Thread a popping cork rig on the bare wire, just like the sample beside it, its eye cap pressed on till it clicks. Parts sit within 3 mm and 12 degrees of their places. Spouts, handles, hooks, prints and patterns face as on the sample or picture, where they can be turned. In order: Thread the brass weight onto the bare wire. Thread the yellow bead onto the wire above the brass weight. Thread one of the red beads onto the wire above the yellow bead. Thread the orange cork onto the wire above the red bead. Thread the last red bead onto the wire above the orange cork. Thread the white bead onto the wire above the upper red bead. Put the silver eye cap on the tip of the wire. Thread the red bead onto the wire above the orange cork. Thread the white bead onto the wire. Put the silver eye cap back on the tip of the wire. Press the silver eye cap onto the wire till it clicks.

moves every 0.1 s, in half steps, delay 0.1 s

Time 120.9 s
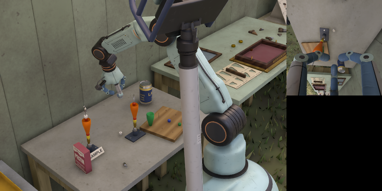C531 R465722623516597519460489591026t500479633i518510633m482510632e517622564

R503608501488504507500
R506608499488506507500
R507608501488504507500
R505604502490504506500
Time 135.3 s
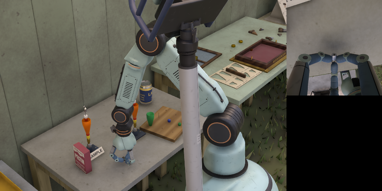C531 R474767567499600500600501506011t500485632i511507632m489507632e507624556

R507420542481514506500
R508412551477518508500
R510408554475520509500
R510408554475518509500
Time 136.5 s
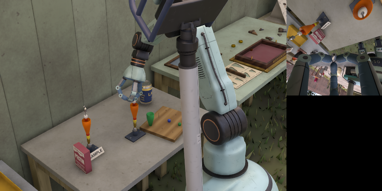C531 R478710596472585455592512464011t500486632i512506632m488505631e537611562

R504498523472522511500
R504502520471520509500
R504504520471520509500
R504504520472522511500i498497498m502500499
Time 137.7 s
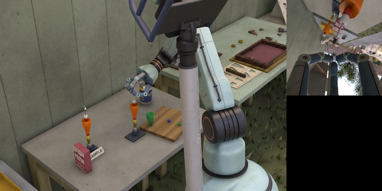C531 R480707609430536439563493423011t500486632i512506632m489506631e541625586

R504504516472522511500
R504502516472522511500
R504502516474520510500
R503502514474520510500
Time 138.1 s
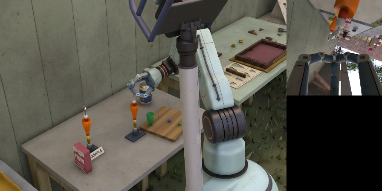C531 R480707613418518446551480416011t500486632i512506632m489506631e543630591

R503504514472522511500
R503502514474520510500
R502502512478516510500
R501502511483514507500
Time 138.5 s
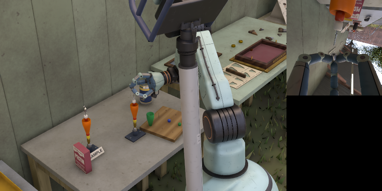C531 R481707616410501457540466415011t500486632i512506632m489506631e544634596

R501502506487510505500
R502500503490506503500
hold
hold
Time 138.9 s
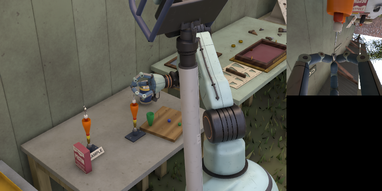C531 R481708618407493464535458416011t500486632i512506632m489506631e545636597

hold
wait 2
R505500488
R510500476
R514500467
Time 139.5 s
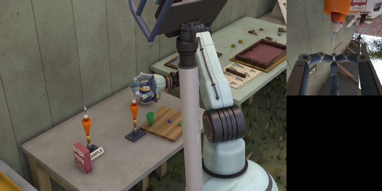C531 R482708617407493465535458416011t500486632i512506632m489506631e545636597

R517502461
R516500463
R511500471
R505500484
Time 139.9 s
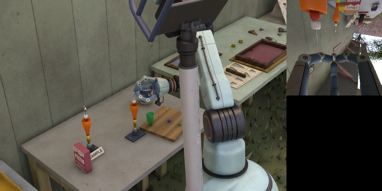C531 R485708609407493465535458416011t500486632i512506632m489506631e546633595

R502500495
hold
hold
hold
R496500514
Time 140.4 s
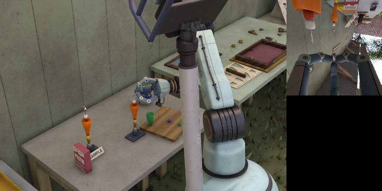C531 R486708608407493465535458416011t500486632i512506632m489506631e546632595

R491502525
R488502536
R487502539
R490502535
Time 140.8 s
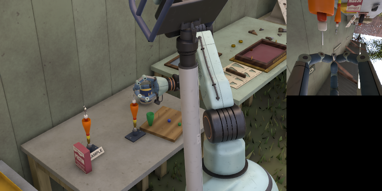C531 R484708614407493464535458416011t500486632i512506632m489506631e546634596

R491502528i496497498
R495500516
R498500505500502500500
hold
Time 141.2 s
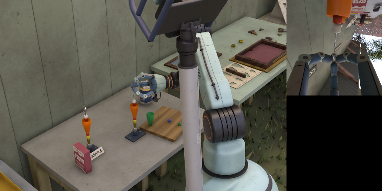C531 R482708619407493464535458416011t500486632i512506632m489506631e545637598

hold
hold
R500504500496500500500
R501510502488500500500
R499514503483500498500
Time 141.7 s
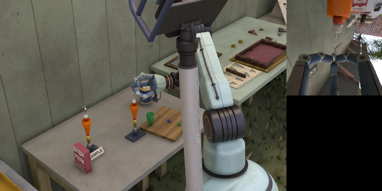C531 R482709619407493465535457416011t500486632i512506632m489506631e545637598

R499516503480500497500
R499516503486500499500
R500518500493500499500
R500518500
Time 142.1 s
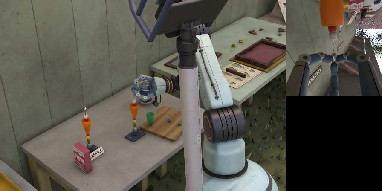C531 R482712619407490466534447422011t500486632i512506632m489506631e545641601

R500516500
R500510500
hold
hold
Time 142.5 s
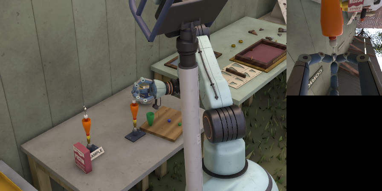C531 R482715619407490466534446423011t500486632i512506632m489506631e544643602

Rt500502499i497497498m501500500
Rt500501500i499499499m501500500
Rt500499500i501501500m499501500
Rt500497500i503502500m497502500
Rt500494500i505502500m495503500
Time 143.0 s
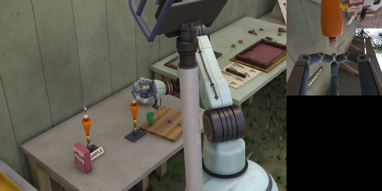C531 R482715619406490466534446423012t500485632i512507632m489506631e544643602

Rt500494500i506503500m495503501
Ri504503500m496502501
Rt500499500m497502501
hold
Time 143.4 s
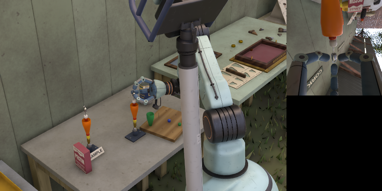C531 R482715619406490466534446423024t500479632i518510632m484509632e544643602

hold
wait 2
R516502505
R534504511
R545502516503496501500
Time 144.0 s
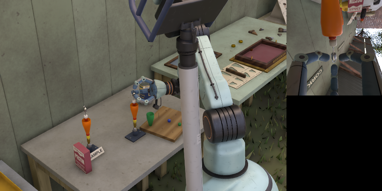C531 R483715620407490466534446423026t500479632i519511632m482511632e545644603

R547500519508492502500
R531498515517484506500
R511498508524478507500
R497498504526474506500
